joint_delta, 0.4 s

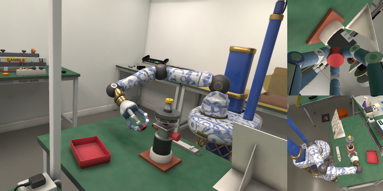R joints 74 86 70 75 -15 84 -117, 495 -131 847, -1 90 -44, -18 43 89, 23, tips 0 -19 146, 17 10 146, -18 10 146. Torso joints 478. Base. Camera 1114 425 1225, -71 -65 -27, -70 71 12

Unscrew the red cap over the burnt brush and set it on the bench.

R503404465591419399538485t500513494i486492493m517490490 B500500500
